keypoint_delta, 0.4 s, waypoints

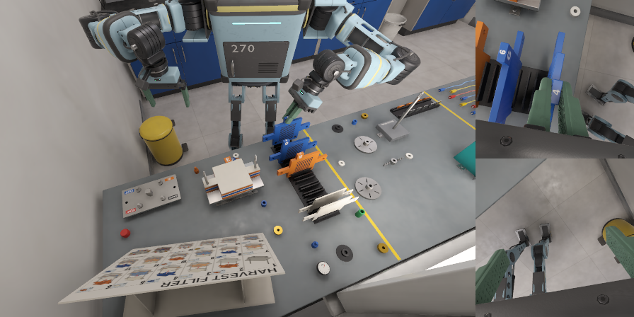R -249 487 580, 0 100 0, -100 0 5, 110. L 159 558 561, -47 86 -18, -35 0 94, 9. Base. Camera 726, -3 82 57, 100 4 0

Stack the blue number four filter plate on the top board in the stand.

R500500500 L474395504511500469504495487 B500500500
